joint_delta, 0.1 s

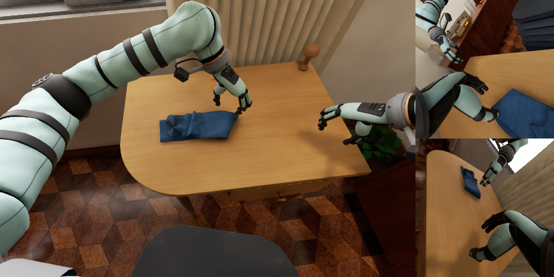R joints 50 91 -45 127 103 -52 12, 433 -241 255, -1 0 -100, 62 78 0, 47, tips 13 10 104, 18 69 105, 4 69 105. L joints 74 35 -50 90 120 -96 -13, 487 12 250, 3 9 -100, 26 96 9, 44, tips 13 -11 105, 18 -68 106, 3 -68 105. Torso joints 195. Base. Camera 163 10 649, 48 9 -87, 14 -99 -3

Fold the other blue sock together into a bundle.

Rt500500500i500501500m500500500 L489490497488494499475501t500501500i500499500m501500500 B500500500
